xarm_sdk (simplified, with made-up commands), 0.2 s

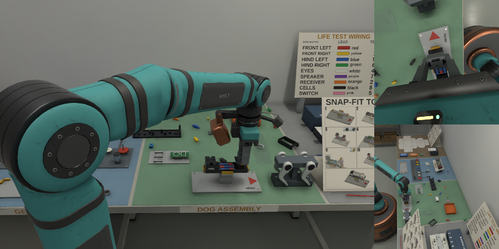R 526 -215 108, 0 0 -100, -96 -29 0, 41. Camera -208 -238 616, 84 24 -48, 27 -96 0
arm.set_servo_cartesian([526.1, -215.2, 108.4, -179.8, -0.1, -73.1])
arm.set_gripper_position(316)

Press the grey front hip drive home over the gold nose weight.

arm.set_servo_cartesian([526.7, -214.8, 107.3, -179.8, -0.1, -72.8])
arm.set_gripper_position(270)
